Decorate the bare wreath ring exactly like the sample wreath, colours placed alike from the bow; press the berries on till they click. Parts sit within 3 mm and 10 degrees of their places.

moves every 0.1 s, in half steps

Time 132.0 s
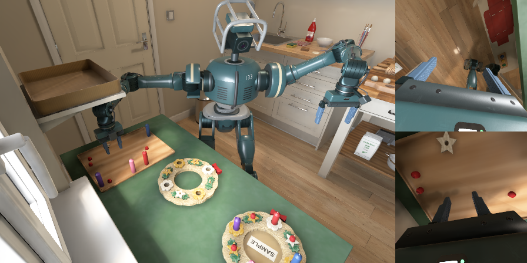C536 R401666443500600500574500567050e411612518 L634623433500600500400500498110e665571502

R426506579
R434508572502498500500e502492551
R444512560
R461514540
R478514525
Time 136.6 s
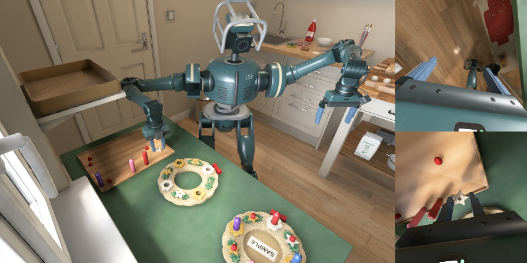C536 R456665442500600500587500550037e413616503 L634623433500600500400500498110e665571502

R592496444500512500500
R588496441500512500500
R587496437498512500500
R584496433498512500500
R584496433498510498500
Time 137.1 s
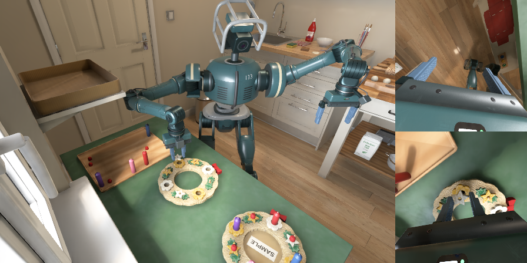C536 R480663425500600500592500540037e426619475 L634623433500600500400500498110e665571502

R582496432500510500500
R582496430500510500500
R582500430498510500500
R580502432498510500500
R573504439
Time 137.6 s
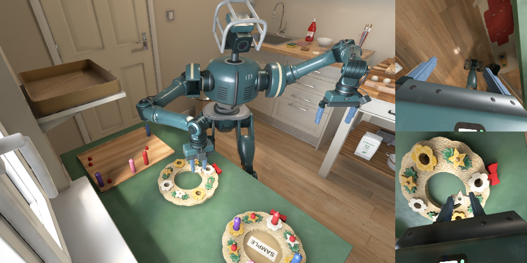C536 R503663407500600501595500531037e447620455 L634623433500600500400500498110e665571502

R563506447498502500500
R543510462
R524512480
R509510491
hold
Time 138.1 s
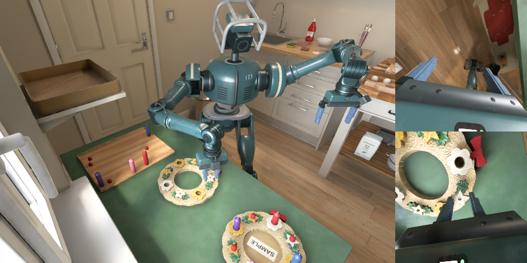C536 R513665398500600500595500530037e458620449 L634623433500600500400500498110e665571502

hold
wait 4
R500502502
R500504502
R498508502
R498510502
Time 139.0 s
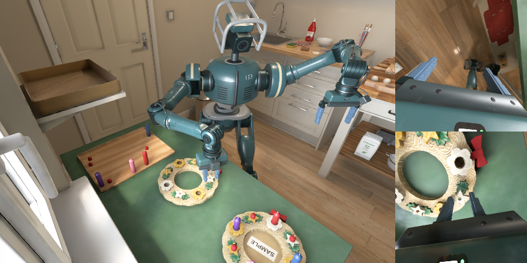C536 R513666399500600500595500530037e458621450 L634623433500600500400500498110e665571502

R500510500
R500510500
R500512500
R500512500
R500510500
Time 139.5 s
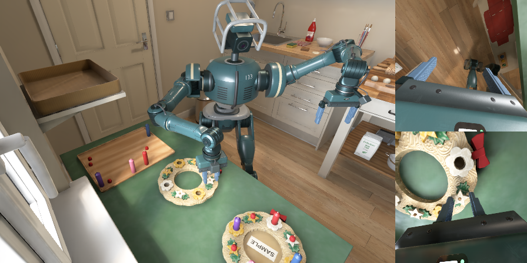C536 R513669399500600500595500530037e458622450 L634623433500600500400500498110e665571502

R500512500
R500510500
hold
hold
R500502500500500500510
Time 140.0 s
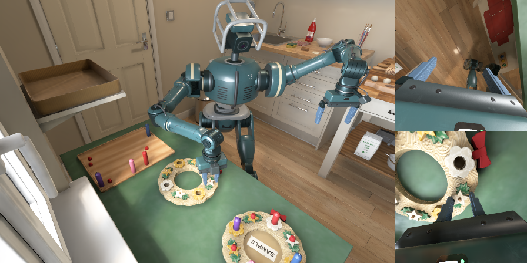C536 R513670399500600500595500530037e458623450 L634623433500600500400500498110e665571502

hold
hold
hold
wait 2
R498488502
R491476507
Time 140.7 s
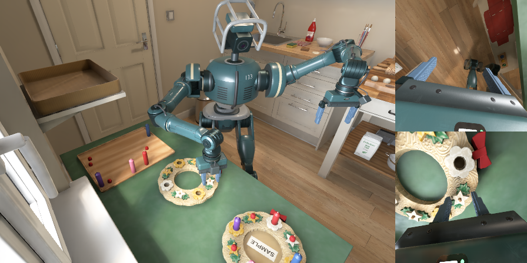C536 R513670399500600500595500530047e458623450 L634623433500600500400500498110e665571502

R470472522
R449476538
R431484552
R423490561
R419494562
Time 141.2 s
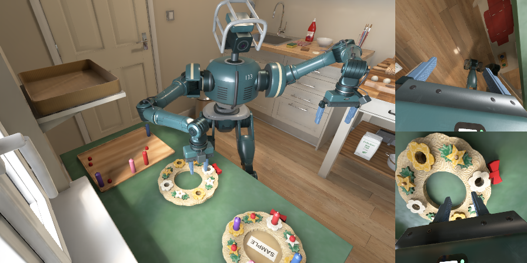C536 R499664410500600499595500530047e442621459 L634623433500600500400500498110e665571502

R417498562
R419502562
R419502562
R417500564
R417502564
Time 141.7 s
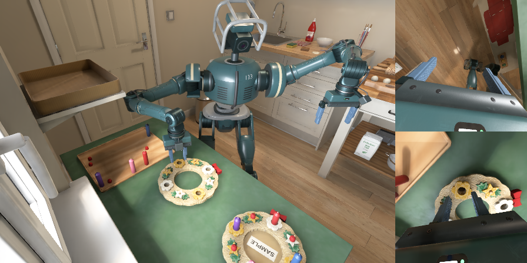C536 R476664426500600499595500530047e423620479 L634623433500600500400500498110e665571502

R419502562
R417504562
R417504562
R419504562
R417506562
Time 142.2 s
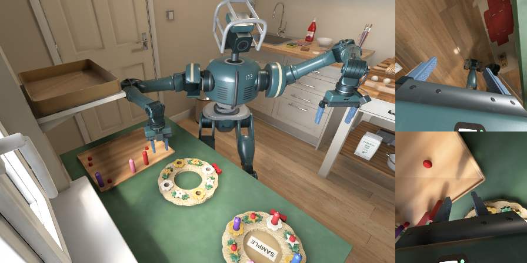C536 R454666443500600499595500530047e412616506 L634623433500600500400500498110e665571502

R419508562
R428510555
R440510545
R458512532e503492543
R477512519
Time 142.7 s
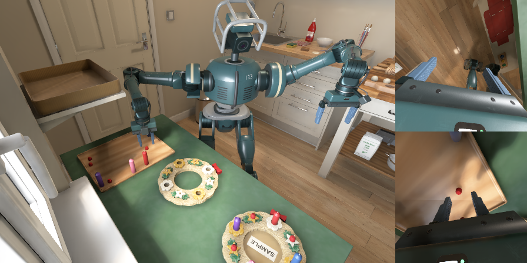C536 R437668456500600500595500530047e411610527 L634623433500600500400500498110e665571502

R489508506
hold
hold
hold
hold
R502508498500500500482
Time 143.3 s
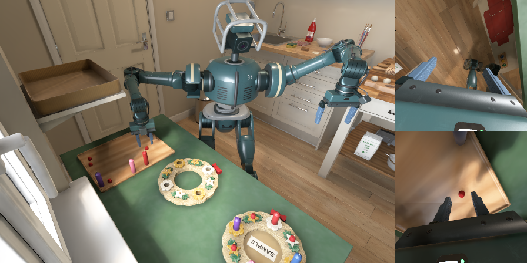C536 R435670457500600500595500530047e411610529 L634623433500600500400500498110e665571502

R502516498
R500522498
R500524498
R500520500
R500514500
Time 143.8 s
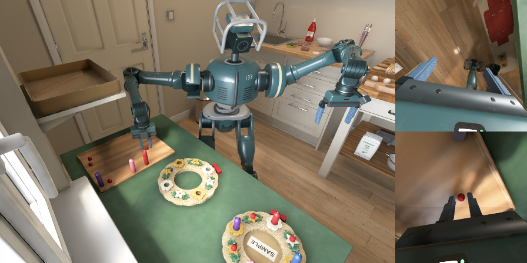C536 R436675457500600500595500530029e411610527 L634623433500600500400500498110e665571502

hold
R500502500
hold
hold
R500500500500500500471
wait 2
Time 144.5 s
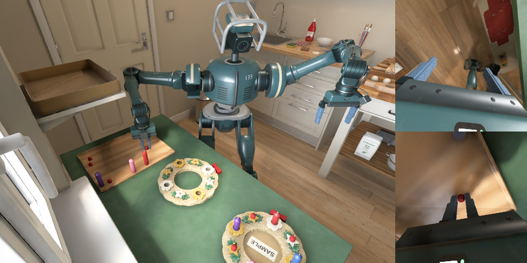C536 R436676457500600500595500530017e411610527 L634623433500600500400500498110e665571502

hold
hold
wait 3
R502486500
R507472497
R531464485
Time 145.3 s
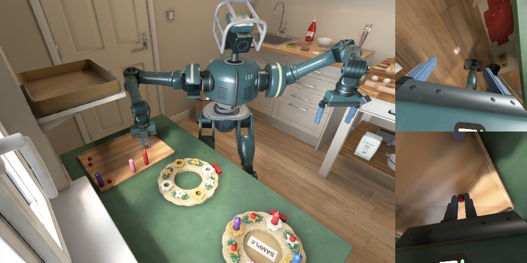C536 R436673456500600500595500530016e411610527 L634623433500600500400500498110e665571502

R559466471
R581472460
R594478455
R599482453
R599486453e522516390
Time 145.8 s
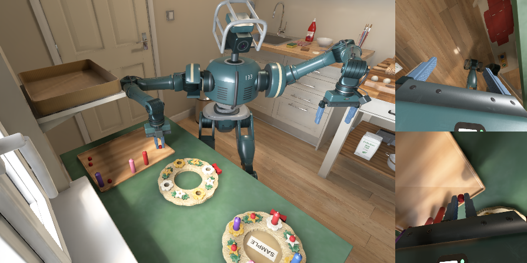C536 R457665446500600500595500530016e412616506 L634623433500600500400500498110e665571502

R599490453e532516392
R601490453e540516393
R601494453e549514395
R597494453
R590498458
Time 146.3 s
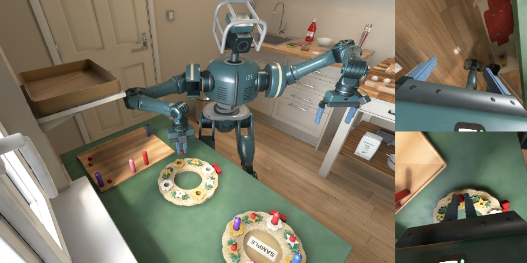C536 R484663434499600500595501530016e424619478 L634623433500600500400500498110e665571502

R579502464
R552508476
R531512487
R513508494
hold
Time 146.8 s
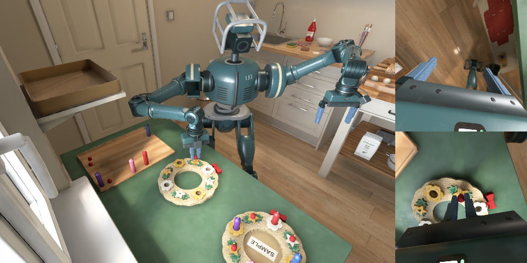C536 R497664428500600500595500530016e433621466 L634623433500600500400500498110e665571502

hold
hold
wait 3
R498504500
R496506499
R496510499
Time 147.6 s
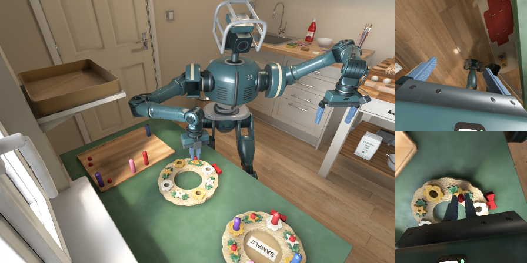C536 R497665428500600500595500530016e433621467 L634623433500600500400500498110e665571502

R500510500
R500510500
R502508500
R500506500
hold
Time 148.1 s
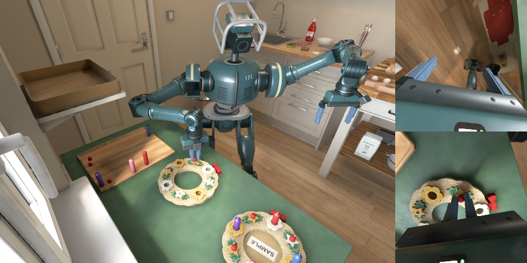C536 R497667428500600500595500530016e433622467 L634623433500600500400500498110e665571502

hold
hold
hold
R500504500
R500510500
R500512500
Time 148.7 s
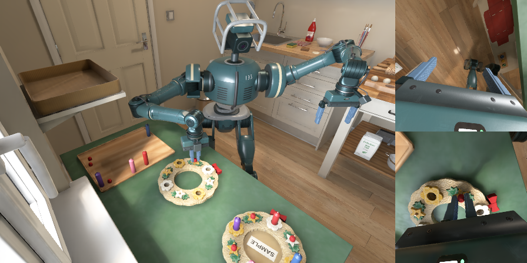C536 R497668428500600500595500530016e433623467 L634623433500600500400500498110e665571502

R500512500
R498512500
hold
R498508500
R498504500
hold
hold
R500500500
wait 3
R500500500500500500510
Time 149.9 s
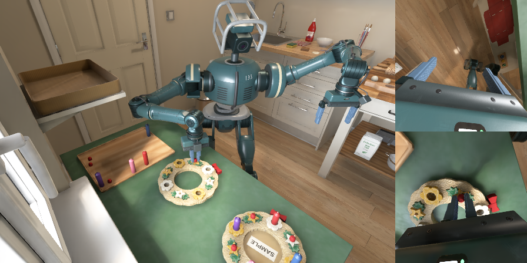C536 R497668428500600500595500530016e433623467 L634623433500600500400500498110e665571502

hold
hold
hold
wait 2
R498486500500500500503
R494472501
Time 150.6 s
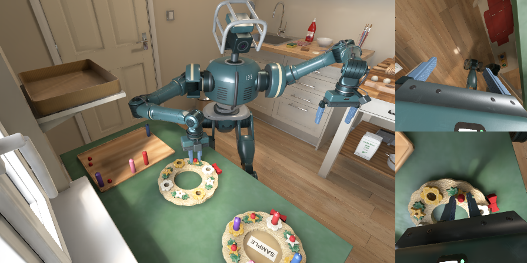C536 R497667428500600500595500530027e433622467 L634623433500600500400500498110e665571502

R473466506
R447468512
R418476517
R399486522
R391496523
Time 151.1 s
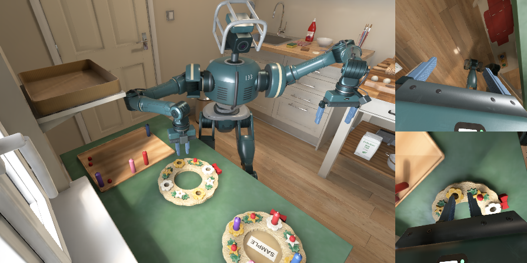C536 R480660431500600499595500530029e423619479 L634623433500600500400500498110e665571502

R391500523
R391500523
R391502523
R392502519
R390502517
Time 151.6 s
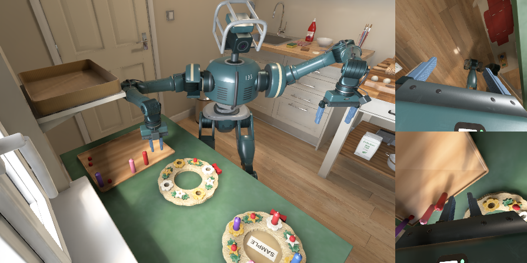C536 R451661437500600500595500530029e413616502 L634623433500600500400500498110e665571502

R388502514
R387502510
R388502506
R388502502502500502500
R387502500
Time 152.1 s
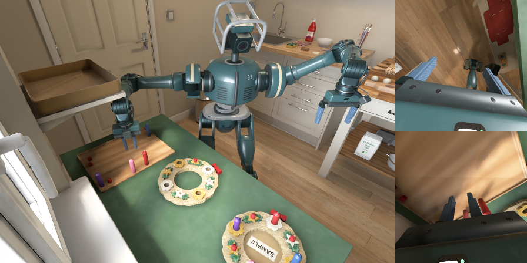C536 R421661440501600500595499530029e411614514 L634623433500600500400500498110e665571502

R389502496
R389502494
R392504493
R390508492
R390512492
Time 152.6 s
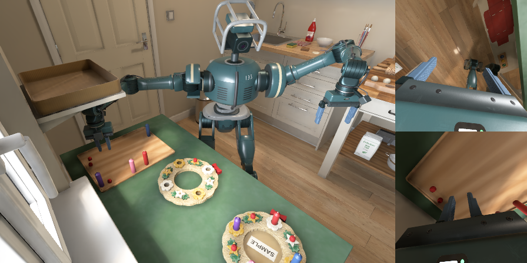C536 R391662438501600500595499530029e412615510 L634623433500600500400500498110e665571502

R402522492
R420530491e510506453
R448530494
R476524496
R494516497
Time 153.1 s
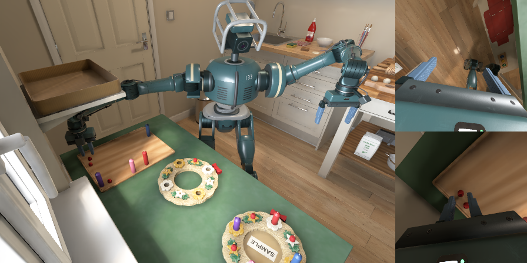C536 R373669437501600500595499530029e414617500 L634623433500600500400500498110e665571502

R500504498500500502500
hold
R500500500
hold
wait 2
R500508500
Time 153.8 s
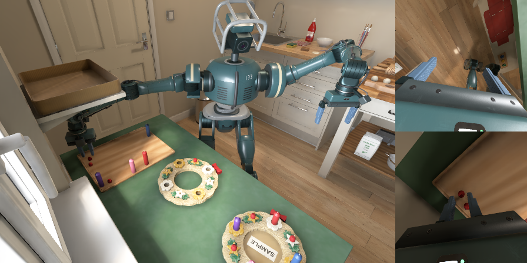C536 R372670437500600500595500530029e414617500 L634623433500600500400500498110e665571502

R500516500
R500522500
R500524500
R500520500
R500514500
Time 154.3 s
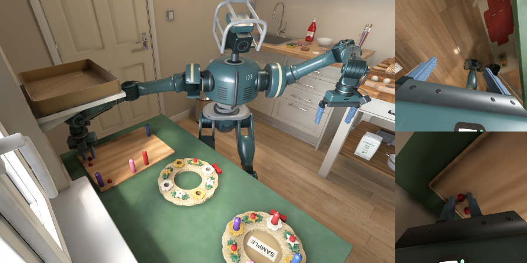C536 R373675437500600500595500530029e414618500 L634623433500600500400500498110e665571502

hold
R500502500
hold
hold
R500500500500500500471
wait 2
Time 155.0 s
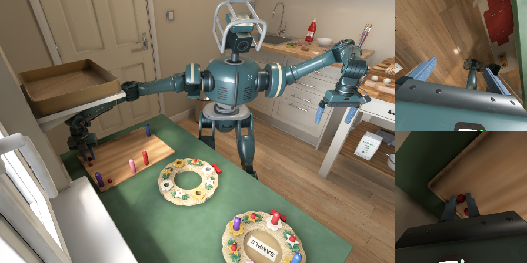C536 R373676437500600500595500530020e414618500 L634623433500600500400500498110e665571502

hold
hold
hold
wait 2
R504484499
R511472494
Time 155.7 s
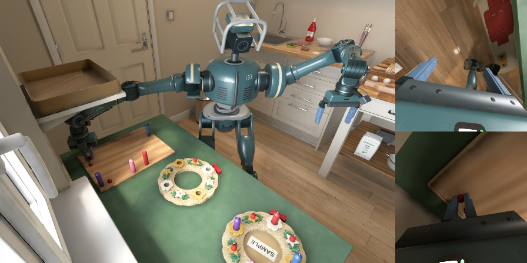C536 R373674437500600500595500530016e414618500 L634623433500600500400500498110e665571502

R533470481
R558478467
R580488454
R592494446
R594496442
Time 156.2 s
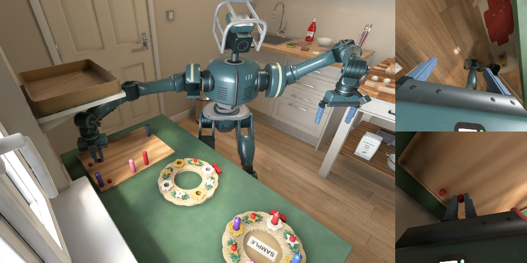C536 R392669426499600500595500530016e414618498 L634623433500600500400500498110e665571502

R592494442
R592492442
R594492442e518498454
R598492447
R599492451498500498500
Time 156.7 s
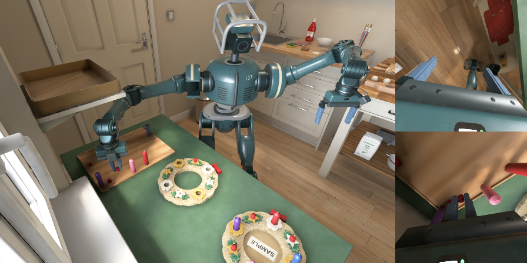C536 R418667411499600500595500530016e419618487 L634623433500600500400500498110e664571502

R600492457
R603492464
R605490475
R607490487
R607492503
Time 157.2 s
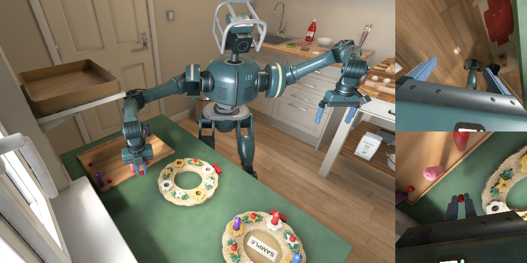C536 R446664404500600500595500530016e424620477 L634623433500600500400500498110e664571502

R605492517
R593494529
R577498537
R554504531
R531508519
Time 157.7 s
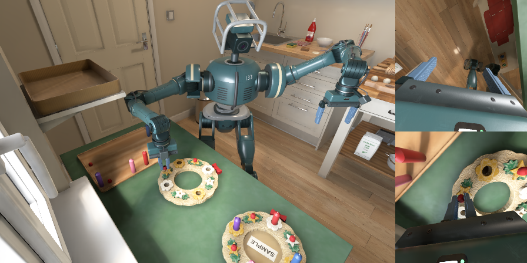C536 R466664412500600500595500530016e426621475 L634623433500600500400500498110e664571502

R513506508
hold
hold
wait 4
R500504500
R502506500
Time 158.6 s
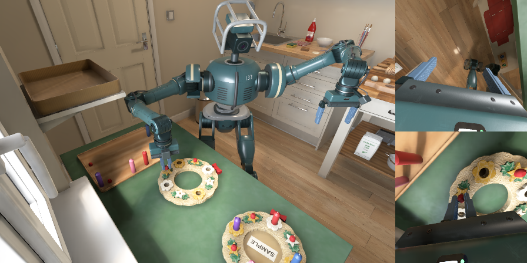C536 R467665412500600500595500530016e426621475 L634623433500600500400500498110e665571502

R502510500
R502510500
R500510500
R500508500
hold
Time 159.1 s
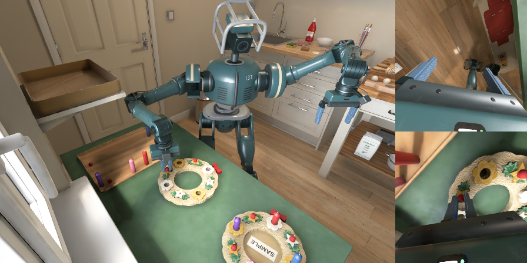C536 R467667412500600500595500530016e426622475 L634623433500600500400500498110e665571502

R500502500
hold
hold
R500502500
R500508500
R500512500
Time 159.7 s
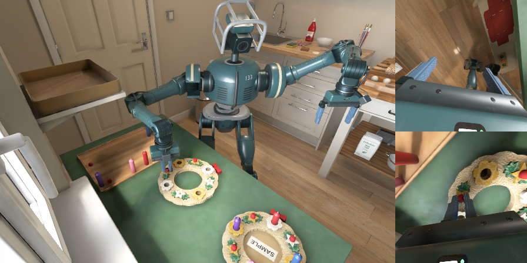C536 R467668412500600500595500530016e426622475 L634623433500600500400500498110e665571502

R500512500
R500512500
hold
R498510500
R498506500
R498504500
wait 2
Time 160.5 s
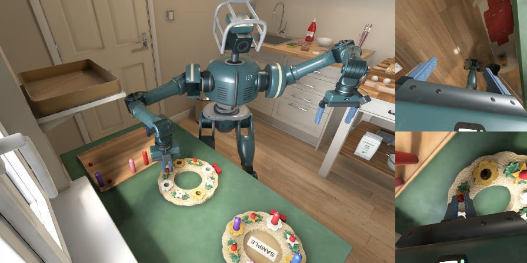C536 R467668412500600500595500530016e426622475 L634623433500600500400500498110e665571502

R500500500
hold
hold
hold
R500500500500500500510
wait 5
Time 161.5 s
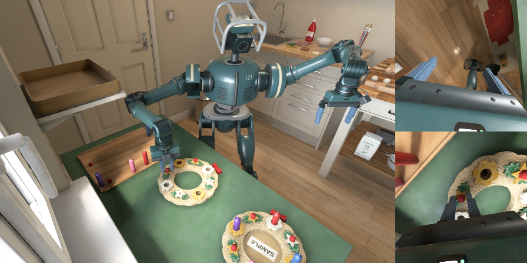C536 R467668413500600500595500530026e426622475 L634623433500600500400500498110e665571502

R497488504500500500503
R494478511
R483476532500498500500
R471482554500492500500
R463490569500482500500
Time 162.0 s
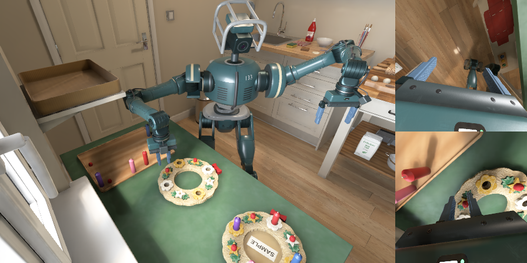C536 R463664421500600499594500534029e422621481 L634623433500600500400500498110e665571502

R458496574500472500500
R455494568502466500500
R454488557502464498500
R454484549502464498500
R448484544500464500500
